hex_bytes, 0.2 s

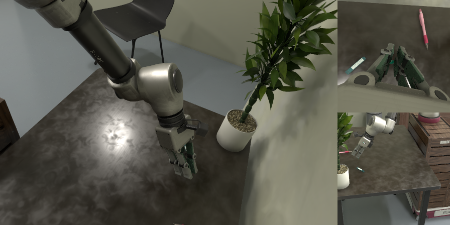R 146 542 341, 40 86 -32, -63 1 -78, 11. Camera 1353, 13 70 70, 98 -18 0

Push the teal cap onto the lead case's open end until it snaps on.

82277A82177D6D7931E99
